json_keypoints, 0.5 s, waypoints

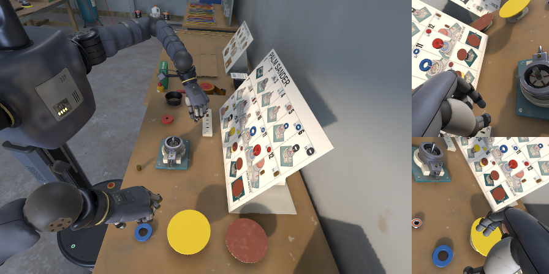R 443 -237 153, 0 0 -100, 64 77 0, 60, tips 15 9 124, 24 84 126, 6 84 125, -10 40 66, -22 39 59. L 478 202 121, 2 -2 -100, -72 69 -3, 2, tips 15 -34 124, 16 -60 126, 7 -44 74, -10 -40 66, -22 -40 59. Base. Camera 624 -430 656, -10 70 -70, 98 20 6
{"right": {"points": [442.9, -237.6, 272.7, 416.7, -268.3, 152.7, 468.3, -206.7, 152.6], "thumb": [15.2, 9.0, 124.4], "index": [23.7, 84.4, 125.6], "middle": [5.9, 84.4, 125.3], "ring": [-9.7, 40.1, 65.8], "little": [-21.6, 39.4, 59.0]}, "left": {"points": [475.8, 203.8, 240.9, 470.3, 209.4, 120.7, 486.3, 194.2, 121.3], "thumb": [14.8, -34.5, 124.4], "index": [16.0, -59.7, 125.5], "middle": [6.7, -43.6, 74.2], "ring": [-9.8, -40.1, 65.8], "little": [-22.0, -39.9, 58.7]}, "base": [0.0, 0.0, 0.000]}

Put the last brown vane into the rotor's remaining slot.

{"right": {"points": [443.2, -239.1, 272.3, 416.9, -269.6, 152.4, 468.5, -207.9, 152.3], "thumb": [15.3, 8.8, 124.4], "index": [23.6, 84.9, 125.6], "middle": [5.9, 84.6, 125.3], "ring": [-9.8, 40.2, 65.7], "little": [-21.4, 39.0, 58.2]}, "left": {"points": [504.6, 324.4, 210.2, 501.9, 334.3, 90.2, 509.4, 313.5, 90.3], "thumb": [14.9, -34.9, 124.4], "index": [15.9, -59.7, 125.5], "middle": [6.6, -43.6, 74.4], "ring": [-9.8, -40.2, 65.4], "little": [-21.0, -38.9, 59.7]}, "base": [0.1, 0.0, 0.000]}
